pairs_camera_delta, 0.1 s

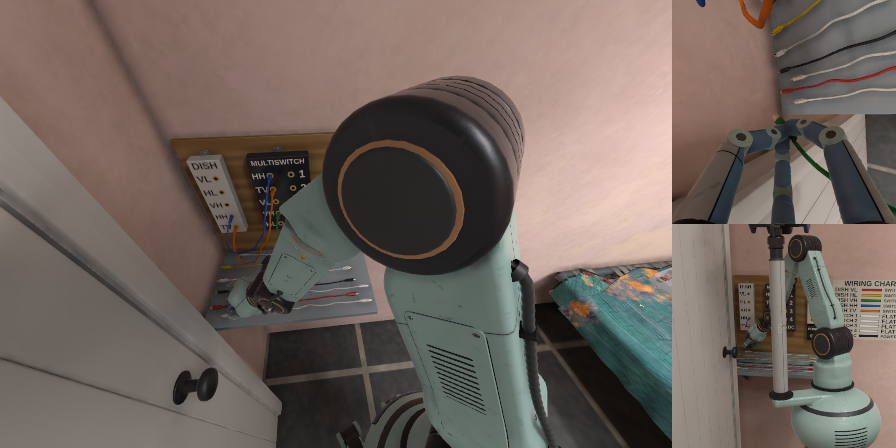R -263 200 592, -64 33 69, 53 84 9, 0, tips 0 -2 143, 9 3 145, -9 3 146. Base. Head -25 43. Camera 1544, 0 -73 -69

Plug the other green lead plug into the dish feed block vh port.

position x=-17 y=-39 z=-33 rotation rx=-2.2 ry=+3.5 rz=+2.3 grip=+36 thumb thumb_x=+0 thumb_y=+22 thumb_z=-17 index index_x=-33 index_y=-17 index_z=-31 middle middle_x=+35 middle_y=-18 middle_z=-33
